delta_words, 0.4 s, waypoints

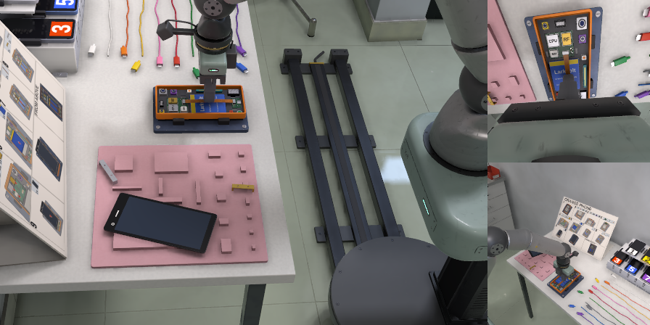R 4 881 1017, 0 100 0, -8 0 100, 0. Camera 918, 6 72 69, 100 -8 0

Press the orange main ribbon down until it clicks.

R down 12 tipaway 0 open 1
